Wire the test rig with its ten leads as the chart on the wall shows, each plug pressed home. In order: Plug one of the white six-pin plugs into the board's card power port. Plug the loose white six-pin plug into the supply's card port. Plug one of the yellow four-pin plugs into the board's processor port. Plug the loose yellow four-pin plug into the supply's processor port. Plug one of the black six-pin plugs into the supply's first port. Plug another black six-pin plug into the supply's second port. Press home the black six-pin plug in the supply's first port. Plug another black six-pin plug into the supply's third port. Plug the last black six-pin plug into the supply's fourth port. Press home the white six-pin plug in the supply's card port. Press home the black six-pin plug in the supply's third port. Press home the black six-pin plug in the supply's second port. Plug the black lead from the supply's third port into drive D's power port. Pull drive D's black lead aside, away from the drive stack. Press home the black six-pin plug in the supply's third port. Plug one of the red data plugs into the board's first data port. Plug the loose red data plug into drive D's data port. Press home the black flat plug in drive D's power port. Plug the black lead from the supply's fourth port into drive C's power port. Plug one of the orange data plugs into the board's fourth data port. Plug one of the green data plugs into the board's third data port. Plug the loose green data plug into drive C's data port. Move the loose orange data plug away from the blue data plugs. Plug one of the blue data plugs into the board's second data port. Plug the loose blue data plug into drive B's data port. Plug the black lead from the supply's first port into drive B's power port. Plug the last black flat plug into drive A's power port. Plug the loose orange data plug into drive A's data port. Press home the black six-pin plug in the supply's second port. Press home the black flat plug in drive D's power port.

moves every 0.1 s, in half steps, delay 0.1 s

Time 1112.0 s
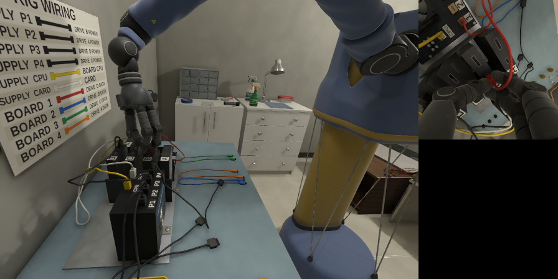C524 R454563377523594475580467450000t500494675i515513679m485503676e534427393

R503502503t500519490i500478490m500487493
R503502503t500521488i500475489m500485492
Rt500523486i500473487m500483490
Rt500524485i500472486m500482490
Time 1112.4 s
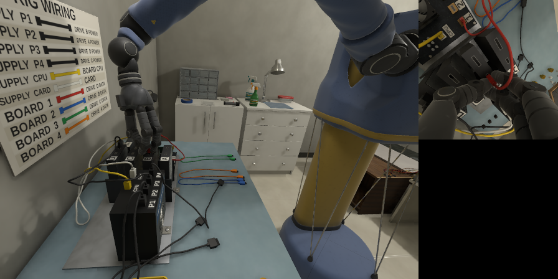C524 R454563378523594475580467450000t500495674i515514679m485502676e534427393

Rt500522487i500473488m500483491
R503496503t500519489i500476489m500486493
R503492503t500516491i500478490m500488494
R504488501t500514493i500480492m500490495
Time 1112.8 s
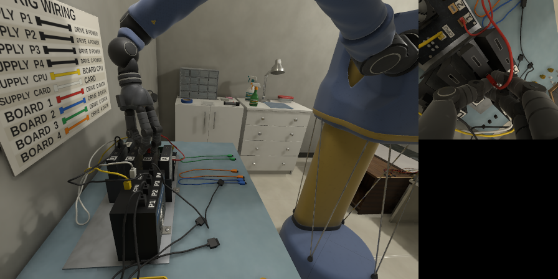C524 R454563378523594475580467450000t500496674i515514679m485502676e534427393

R504484501t500509496i500485494m500494497
Rt500504499i500489496m500498500
hold
R501496501m500498499
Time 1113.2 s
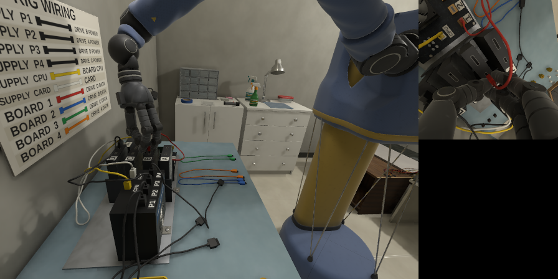C524 R454561378523594475580467450000t500494675i515514680m485503677e535425393

hold
Ri500490496
R503496503
hold
R501490504
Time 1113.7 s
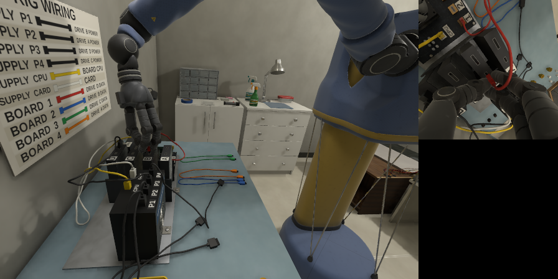C524 R454561378523594475580467450000t500494676i515514680m485503677e535425393

R501468510
R503450523
R509456550
R513474577500498503500
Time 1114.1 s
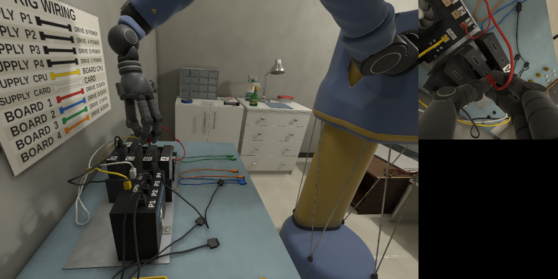C524 R454555381523594475580467450000t500494676i515514680m485503677e536422394

R514490595500496503500t500506497i500489496
R513498599500496503500t500505497i500490496m500498499
R513506602501496501500t500506497i500489496
R516512599501496501500t500505498i500490496
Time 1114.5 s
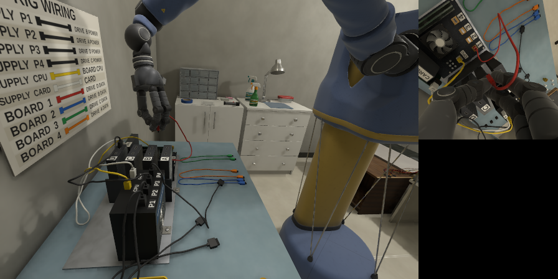C524 R457553401521595476582469451000t500494675i515514680m485503677e536420396

R514530589t500504498i500489496
R512550575500498500500
R506570555
R502580537i500490496
